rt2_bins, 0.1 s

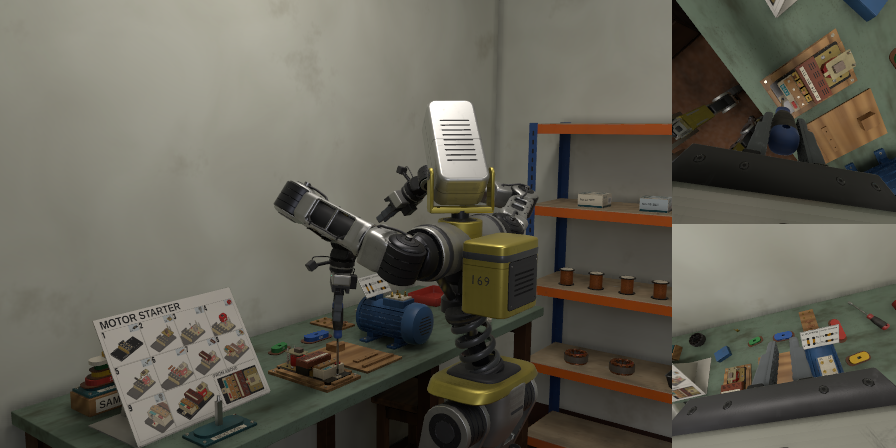R 484 -291 420, 79 0 -62, 0 -100 0, 17. L 409 17 194, 7 8 -99, 69 -72 0, 32. Base. Camera -831 1449 717, 65 -75 -14, -76 -65 0

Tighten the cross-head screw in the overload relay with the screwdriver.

0 128 128 128 128 128 128 216 129 128 128 128 128 91 202 128 128 128
